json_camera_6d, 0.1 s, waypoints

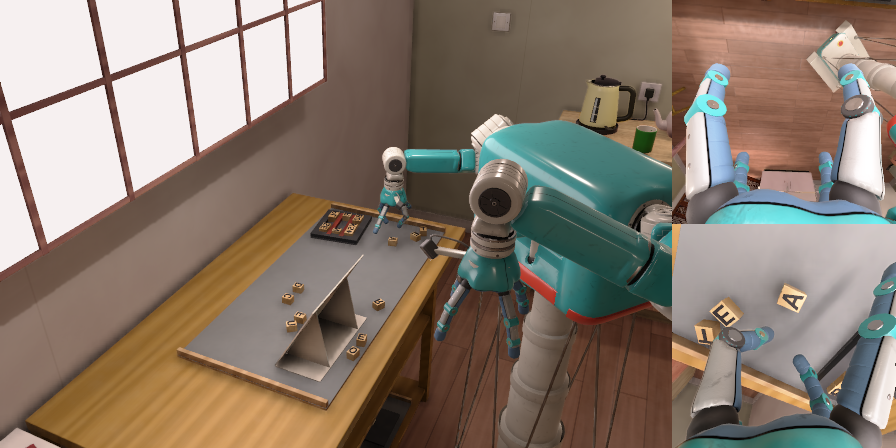R 181 -5 1986, 3 87 49, -79 -28 54, 33, tips 0 -23 123, 99 0 106, 0 23 123, -98 0 106. L 217 142 919, 2 87 50, -39 -45 80, 126, tips 0 73 123, 73 0 123, 0 -73 123, -73 0 123. Base. Camera 1043, -2 -87 -49
{"right": {"position": [0.181, -0.005, 1.986], "rotation": [-0.607, 0.404, -0.684, -0.794, -0.280, 0.539], "gripper": 0.033, "thumb": [0.000, -0.023, 0.123], "index": [0.099, 0.000, 0.106], "middle": [0.000, 0.023, 0.123], "ring": [-0.098, 0.000, 0.106]}, "left": {"position": [0.217, 0.142, 0.919], "rotation": [-0.919, 0.212, -0.334, -0.395, -0.448, 0.802], "gripper": 0.126, "thumb": [0.000, 0.073, 0.123], "index": [0.073, 0.000, 0.123], "middle": [0.000, -0.073, 0.123], "ring": [-0.073, 0.000, 0.123]}, "base": [0.000, 0.000, 0.000]}

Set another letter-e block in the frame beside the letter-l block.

{"right": {"position": [0.257, 0.001, 1.967], "rotation": [-0.740, 0.339, -0.581, -0.673, -0.353, 0.650], "gripper": 0.033, "thumb": [0.000, -0.024, 0.123], "index": [0.098, 0.000, 0.107], "middle": [0.000, 0.024, 0.123], "ring": [-0.098, 0.000, 0.107]}, "left": {"position": [0.217, 0.143, 0.919], "rotation": [-0.919, 0.211, -0.334, -0.394, -0.447, 0.803], "gripper": 0.126, "thumb": [0.000, 0.073, 0.123], "index": [0.073, 0.000, 0.123], "middle": [0.000, -0.073, 0.123], "ring": [-0.073, 0.000, 0.123]}, "base": [0.000, 0.000, 0.000]}
